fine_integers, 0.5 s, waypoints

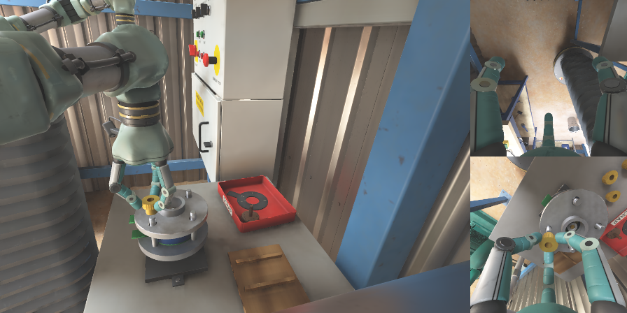R 318 -391 187, 0 0 -100, 99 -10 0, 26, tips 0 -20 146, 17 11 146, -19 11 146. L 439 220 329, 0 0 -100, 21 -98 0, 142, tips 0 82 147, 71 -41 147, -71 -41 147. Base. Camera 235 -782 462, 51 74 -43, 84 -54 5
31843,-39082,18716,-23321,-21039,24,2581,0,-2039,14595,1708,1066,14591,-1900,1146,14555,43854,22031,32907,-31239,-3322,16,14210,0,8201,14657,7112,-4100,14653,-7112,-4099,14653,0,0,0

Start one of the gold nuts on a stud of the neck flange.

31707,-38897,17863,-23330,-21025,59,1201,0,-584,13921,17,-50,13598,-161,125,13587,43809,22052,32925,-31278,-3310,-1,14210,0,8202,14656,7113,-4100,14652,-7112,-4099,14653,-7,2,2
